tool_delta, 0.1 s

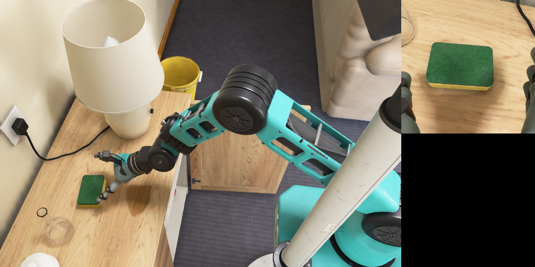R -273 829 455, -82 57 0, -9 -13 99, 106, tips 0 -64 122, 19 62 123, 0 62 123, -19 62 123. Camera 1716, 0 81 59, 100 0 0

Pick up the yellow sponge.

R505496508502500498500
